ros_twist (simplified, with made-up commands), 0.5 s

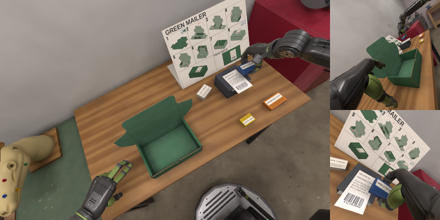R 533 -441 121, 0 0 -100, 97 -24 1, 42, tips 15 17 124, 24 75 125, 6 75 125, -10 43 56, -22 42 51. L 466 244 154, 24 -43 -87, -43 75 -50, 96, tips 15 12 123, 24 -105 125, 7 -106 125, -10 -41 66, -21 -40 60. Base. Camera 291 74 729, 46 -15 -88, -58 -80 -17

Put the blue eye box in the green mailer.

right_twist: {linear: {x: -0.080, y: 0.234, z: 0.001}, angular: {x: -0.01, y: 0.00, z: 1.57}}
right_gripper: {position: 0.028}
right_thumb: {thumb_x: 0.000, thumb_y: 0.000, thumb_z: 0.000}
right_index: {index_x: 0.000, index_y: 0.000, index_z: 0.000}
right_middle: {middle_x: 0.000, middle_y: 0.000, middle_z: 0.000}
right_ring: {ring_x: 0.000, ring_y: 0.000, ring_z: 0.000}
right_little: {little_x: 0.000, little_y: 0.000, little_z: 0.000}
left_twist: {linear: {x: 0.000, y: 0.000, z: 0.000}, angular: {x: 0.00, y: 0.00, z: 0.00}}
left_gripper: {position: 0.096}
left_thumb: {thumb_x: 0.000, thumb_y: 0.000, thumb_z: 0.000}
left_index: {index_x: 0.000, index_y: 0.000, index_z: 0.000}
left_middle: {middle_x: 0.000, middle_y: 0.000, middle_z: 0.000}
left_ring: {ring_x: 0.000, ring_y: 0.000, ring_z: 0.000}
left_little: {little_x: 0.000, little_y: 0.000, little_z: 0.000}
cmd_vel: {linear: {x: 0.000, y: 0.000}, angular: {z: 0.000}}
